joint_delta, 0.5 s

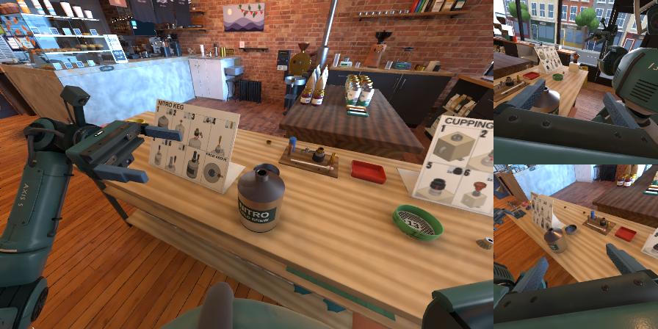R joints 121 130 -35 134 -41 95 7, 150 -361 395, 83 24 -50, 30 -95 4, 110. L joints 41 30 -10 104 -52 89 -48, 388 111 307, -29 -95 -7, -95 29 -8, 110. Torso joints 380. Base. Head -8 37. Camera 115 -12 472, 79 -11 -60, -14 -99 0

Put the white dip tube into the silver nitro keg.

B501428518
